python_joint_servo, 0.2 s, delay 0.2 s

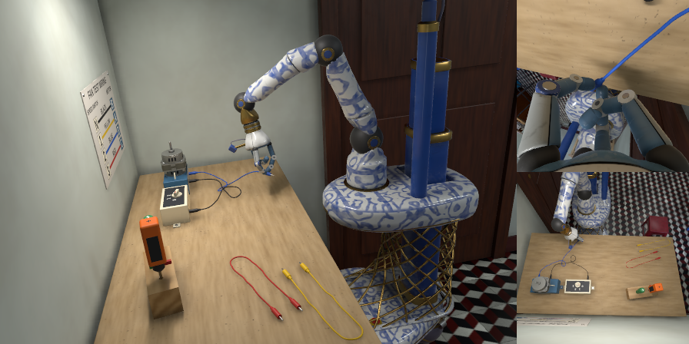R joints -6 17 -23 109 18 71 91, 416 -32 94, -18 25 -95, -45 -88 -15, 13, tips 0 -21 138, -18 -10 95, -1 -1 141. Torso joints 413. Base. Camera 600 1304 664, -11 -92 -39, -98 16 -10
arm.servo_j([-0.112, 0.292, -0.404, 1.905, 0.321, 1.239, 1.588])
arm.gripper.move(0.013)
arm.move_thumb(0.000, -0.021, 0.138)
arm.move_index(-0.018, -0.010, 0.095)
arm.move_middle(-0.001, -0.001, 0.141)
torso.move(0.413)
base.move(0.000, 0.000, 0.000)

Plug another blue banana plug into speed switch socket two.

arm.servo_j([-0.127, 0.161, -0.337, 1.990, 0.248, 1.015, 1.187])
arm.gripper.move(0.015)
arm.move_thumb(0.000, -0.014, 0.134)
arm.move_index(-0.018, -0.010, 0.096)
arm.move_middle(0.000, -0.013, 0.136)
